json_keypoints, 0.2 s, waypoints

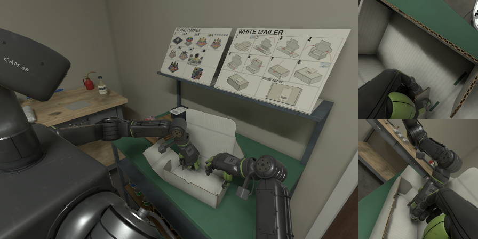R 453 -203 1001, 16 33 -93, 10 93 35, 54, tips 15 0 125, 20 69 125, 4 68 126, -12 69 121, -21 38 55. L 534 -17 915, 34 46 -82, 5 86 51, 17, tips 28 -46 122, 23 -59 122, 4 -96 122, -17 -105 123, -25 -79 110. Base. Camera -3 -370 1501, 72 50 -48, 57 -82 -1
{"right": {"points": [434.2, -243.2, 1113.0, 449.2, -237.3, 988.5, 456.5, -168.9, 1014.3], "thumb": [15.0, -0.1, 124.7], "index": [20.3, 69.1, 125.4], "middle": [4.4, 67.8, 125.8], "ring": [-12.3, 69.4, 121.2], "little": [-21.0, 37.5, 54.7]}, "left": {"points": [492.9, -72.1, 1013.5, 535.2, -0.9, 924.7, 533.3, -32.7, 906.0], "thumb": [28.4, -45.7, 122.2], "index": [23.2, -59.0, 122.4], "middle": [4.2, -96.4, 122.1], "ring": [-16.6, -105.4, 122.5], "little": [-24.7, -79.0, 109.7]}, "base": [0.0, 0.0, 0.000]}

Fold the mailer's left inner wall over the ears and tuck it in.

{"right": {"points": [438.1, -188.6, 1120.4, 456.7, -204.5, 997.3, 454.5, -131.8, 1009.7], "thumb": [15.2, -0.2, 123.9], "index": [20.9, 69.9, 125.4], "middle": [4.4, 67.8, 125.7], "ring": [-12.1, 68.3, 120.4], "little": [-21.1, 37.5, 54.7]}, "left": {"points": [494.6, -70.5, 998.5, 534.0, -1.8, 907.7, 532.6, -20.3, 895.7], "thumb": [19.3, -71.6, 108.1], "index": [20.6, -41.3, 114.2], "middle": [6.7, -108.5, 122.2], "ring": [-15.8, -108.4, 121.7], "little": [-28.6, -76.7, 110.5]}, "base": [0.2, -0.3, -0.001]}
